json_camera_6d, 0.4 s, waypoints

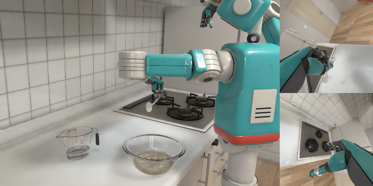R 260 -264 1086, -3 97 26, -24 -26 94, 63, tips 10 -8 81, 14 69 82, 3 70 83, -8 70 80, -19 69 68. L 73 13 1073, 15 93 33, -83 29 -46, 0, tips 7 -25 82, 15 -30 81, 3 -33 82, -6 -28 37, -14 -28 34. Camera 504, 3 -97 -26
{"right": {"position": [0.260, -0.264, 1.086], "rotation": [-0.970, 0.036, -0.241, -0.242, -0.257, 0.936], "gripper": 0.063, "thumb": [0.010, -0.008, 0.081], "index": [0.014, 0.069, 0.082], "middle": [0.003, 0.070, 0.083], "ring": [-0.008, 0.070, 0.080], "little": [-0.019, 0.069, 0.068]}, "left": {"position": [0.073, 0.013, 1.073], "rotation": [0.530, 0.204, -0.823, -0.835, 0.295, -0.465], "gripper": 0.000, "thumb": [0.007, -0.025, 0.082], "index": [0.015, -0.030, 0.081], "middle": [0.003, -0.033, 0.082], "ring": [-0.006, -0.028, 0.037], "little": [-0.014, -0.028, 0.034]}}

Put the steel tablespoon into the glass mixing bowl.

{"right": {"position": [0.260, -0.264, 1.086], "rotation": [-0.970, 0.035, -0.241, -0.242, -0.258, 0.935], "gripper": 0.063, "thumb": [0.010, -0.008, 0.081], "index": [0.014, 0.069, 0.082], "middle": [0.003, 0.070, 0.083], "ring": [-0.008, 0.070, 0.080], "little": [-0.019, 0.069, 0.068]}, "left": {"position": [0.034, 0.037, 0.951], "rotation": [0.062, 0.220, -0.974, -0.982, 0.187, -0.021], "gripper": 0.000, "thumb": [0.009, -0.042, 0.074], "index": [0.013, -0.022, 0.077], "middle": [0.003, -0.025, 0.077], "ring": [-0.007, -0.029, 0.037], "little": [-0.014, -0.028, 0.034]}}
